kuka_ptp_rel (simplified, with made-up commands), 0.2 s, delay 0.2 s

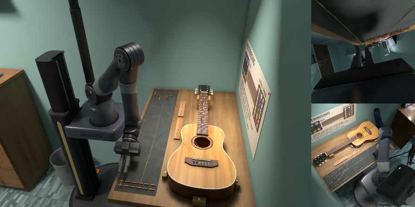R joints 31 52 127 -121 62 -1, 269 -326 41, 0 -89 -46, 100 0 0, 13. Torso joints 527. Base. Camera 569 -975 816, -18 82 -54, 98 19 -4

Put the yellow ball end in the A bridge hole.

PTP_REL {A1 2.19, A2 1.36, A3 -1.59, A4 -2.10, A5 -0.16, A6 -0.19}
GRIP(9.3)
